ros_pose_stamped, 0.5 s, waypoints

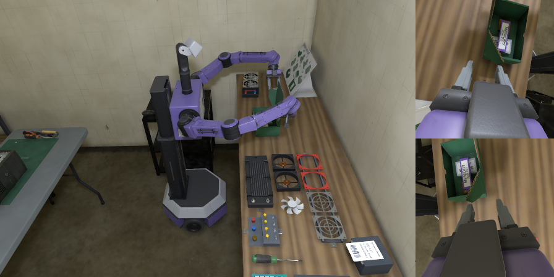R 615 -142 979, -2 59 -81, 100 2 -1, 52. L 609 210 980, 0 -59 -81, -100 -2 1, 52. Base. Camera 312 -1547 1964, -8 78 -62, 100 4 -8
right_pose: {position: {x: 0.6148, y: -0.1422, z: 0.9794}, orientation: {x: -0.666, y: -0.679, z: -0.213, w: 0.222}}
right_gripper: {position: 0.0517}
left_pose: {position: {x: 0.6087, y: 0.2096, z: 0.9799}, orientation: {x: 0.679, y: -0.665, z: 0.218, w: 0.220}}
left_gripper: {position: 0.0517}
base: {forward: 0.0000, left: 0.0000, turn_left: 0.000}

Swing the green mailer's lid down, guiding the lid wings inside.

right_pose: {position: {x: 0.6170, y: -0.1418, z: 0.9800}, orientation: {x: -0.666, y: -0.679, z: -0.216, w: 0.220}}
right_gripper: {position: 0.0561}
left_pose: {position: {x: 0.6105, y: 0.2098, z: 0.9806}, orientation: {x: 0.677, y: -0.668, z: 0.221, w: 0.216}}
left_gripper: {position: 0.0561}
base: {forward: -0.0008, left: 0.0000, turn_left: 0.000}
